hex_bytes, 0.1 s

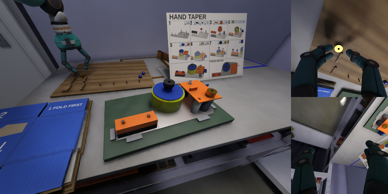R 331 -20 6, 26 94 22, -66 0 75, 126, tips 0 -75 146, 12 74 147, -12 74 147. L -326 199 463, 1 100 0, 82 0 57, 32, tips 0 25 145, 12 -24 146, -12 -24 146. Base. Head 28 40. Camera 256, 0 64 77, 100 0 0

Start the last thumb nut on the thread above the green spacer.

8008008008008008000008008008008008008008008008007F9800830800800800BE4800800800800800800800800800800800800800800
